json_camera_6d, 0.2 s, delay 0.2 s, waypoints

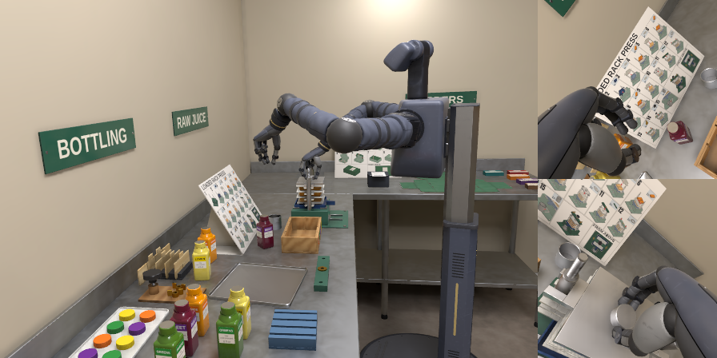R 188 -12 1889, 3 97 22, -98 -1 20, 26, tips 15 26 124, 24 67 125, 5 67 125, -10 43 56, -22 42 51. L 3 -65 1487, 4 98 20, 75 10 -65, 20, tips 14 -29 124, 24 -64 125, 6 -64 125, -10 -41 66, -22 -40 59. Base. Camera 1414, -5 -98 -21
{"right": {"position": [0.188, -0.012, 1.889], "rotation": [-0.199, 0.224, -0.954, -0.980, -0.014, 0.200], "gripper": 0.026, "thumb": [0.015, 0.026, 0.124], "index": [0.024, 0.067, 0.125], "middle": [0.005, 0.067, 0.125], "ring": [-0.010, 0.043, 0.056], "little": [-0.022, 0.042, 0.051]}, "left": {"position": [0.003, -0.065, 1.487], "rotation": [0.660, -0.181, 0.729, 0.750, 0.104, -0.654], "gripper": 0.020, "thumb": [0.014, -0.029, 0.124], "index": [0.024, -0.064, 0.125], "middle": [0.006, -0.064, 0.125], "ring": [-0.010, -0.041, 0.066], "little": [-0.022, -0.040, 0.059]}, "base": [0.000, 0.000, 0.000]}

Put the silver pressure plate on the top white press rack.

{"right": {"position": [0.188, -0.013, 1.889], "rotation": [-0.199, 0.224, -0.954, -0.980, -0.015, 0.201], "gripper": 0.034, "thumb": [0.015, 0.021, 0.124], "index": [0.024, 0.071, 0.125], "middle": [0.005, 0.072, 0.125], "ring": [-0.010, 0.043, 0.056], "little": [-0.022, 0.042, 0.051]}, "left": {"position": [0.003, -0.065, 1.486], "rotation": [0.669, -0.181, 0.721, 0.742, 0.109, -0.662], "gripper": 0.019, "thumb": [0.014, -0.029, 0.124], "index": [0.023, -0.064, 0.125], "middle": [0.005, -0.064, 0.125], "ring": [-0.010, -0.041, 0.066], "little": [-0.021, -0.039, 0.059]}, "base": [0.000, 0.000, 0.000]}
